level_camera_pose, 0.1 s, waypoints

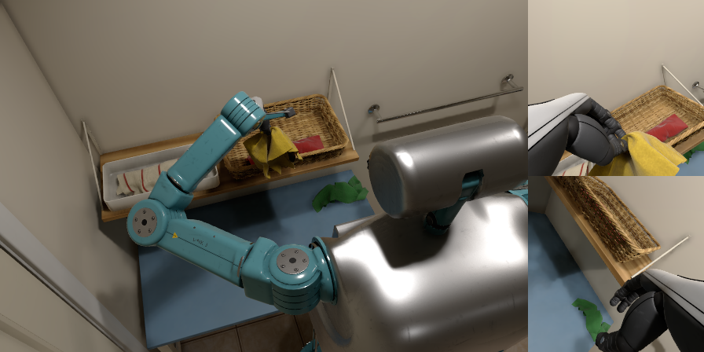R 319 958 737, 0 100 0, -57 0 82, 44, tips 15 17 124, 21 76 125, 4 77 125. L -17 713 700, 29 95 13, 27 5 -96, 0, tips 16 -42 123, 21 -57 125, 5 -55 124. Base. Camera 1386, -3 79 61, 100 3 0
R580739434500600500443500582044t500500500i500500500m500500500 L496678425529595513527505404000t500500500i500500500m500500500 B500500500

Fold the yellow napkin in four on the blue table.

R580739434499600500443499582044 L497683419529595512526504404000t504469483i499523489m501510495
